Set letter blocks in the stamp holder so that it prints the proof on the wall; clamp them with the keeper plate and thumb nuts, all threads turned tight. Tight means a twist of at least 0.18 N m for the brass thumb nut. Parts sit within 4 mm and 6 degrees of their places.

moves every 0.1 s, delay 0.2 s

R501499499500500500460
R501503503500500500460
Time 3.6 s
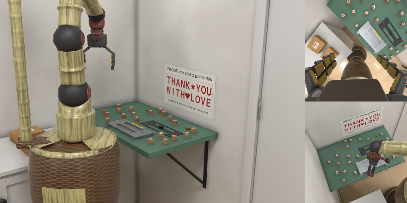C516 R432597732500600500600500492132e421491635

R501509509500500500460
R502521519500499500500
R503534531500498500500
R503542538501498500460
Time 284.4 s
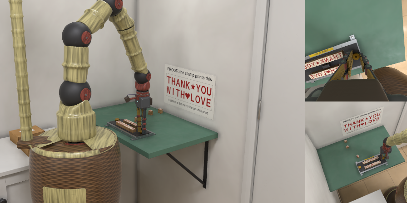C516 R488670714500600500523500403024e453513669

R498499499500562500500
R498499500500562500500
R498499500500563500500
R498499500500563500500
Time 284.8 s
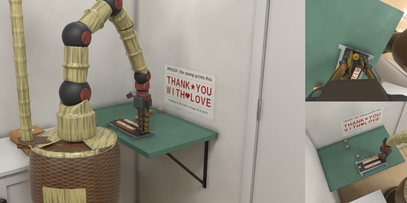C516 R488670714501600500448501414024e453513669

R498498500500562500500
R499498500500558500500
R499499500500550500510
R499498500500531500500
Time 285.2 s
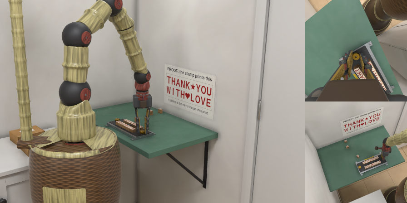C516 R488670714500600500400500496024e453513669

hold
R499498500500502500500
hold
hold
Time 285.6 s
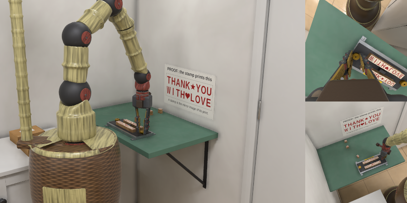C516 R488670714500600499406500533025e453513669

hold
hold
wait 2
R499499499501480500500
R499499499501460500500
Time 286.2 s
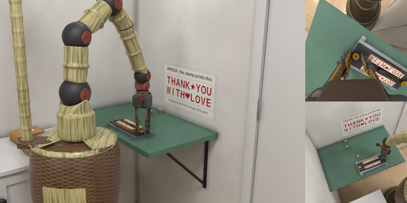C516 R488670714500600499406500533034e453513669

R499499499500446500500
R499498499500440500500
R499498499500437500500
R499498499500437500500
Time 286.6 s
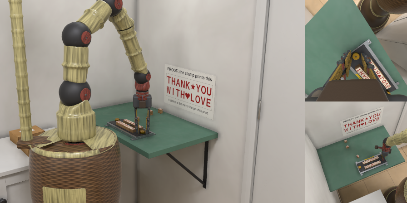C516 R488670714500600500401500487034e453513669

R499498499500438500500
R499498499500438501500
R499499499500437501500
R500499499500437500500
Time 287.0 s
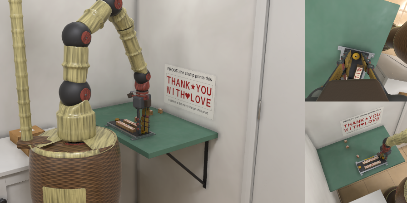C516 R488670714500600500438500421034e453513669

R500499499501437500500
R499498499501437500500
R499498499500437500500
R499498499500437500500
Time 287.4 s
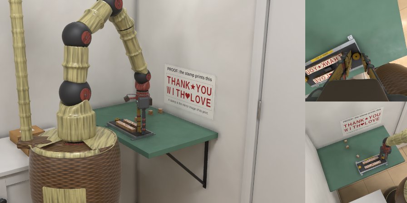C516 R488670714500600500523500403034e453513669

R499498499500438500500
R499499499500438500500
R499499499500437500500
R499498499500437500500
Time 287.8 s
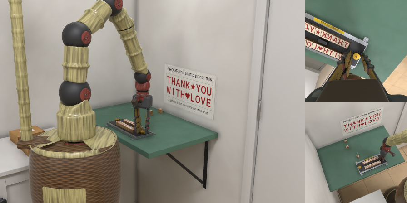C516 R488670714500600500594500467034e453513669

R499498499501437500500
R499498499501437500500
R499499499500437500500
R500498499500437500500
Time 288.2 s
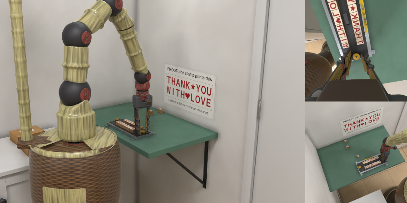C516 R488670714500600500585500552034e453513669

R499498499500438500500
R499498499500439500500
R499499499500442500500
R499499500501450500476
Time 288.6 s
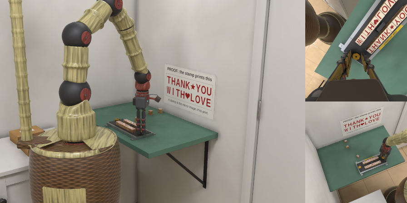C516 R488670714500600500513500599034e453513669

R499498500501469500500
R499498499500488500500
hold
hold
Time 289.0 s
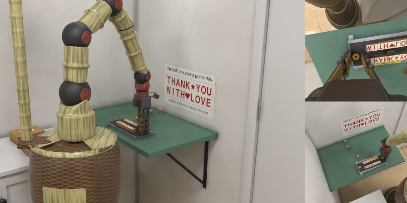C516 R488670714500600500450500587034e453513669

hold
hold
hold
hold
